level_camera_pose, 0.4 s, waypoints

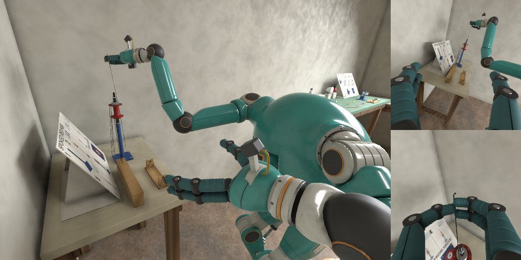R -381 34 898, -94 13 31, 32 6 95, 0, tips 0 -9 129, 12 4 130, -12 5 130. L 17 196 320, -68 11 72, 70 -21 69, 126, tips 0 75 145, 12 -74 147, -12 -74 147. Base. Camera 525, 1 37 93, 100 -2 0
R405509475406513531532506595000t500500500i500500500m500500500 L504549330432511572570479569126t500500500i500500500m500500500 B500500500

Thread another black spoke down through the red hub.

R406524473407513533534505594000t500501500i500498499m500499500
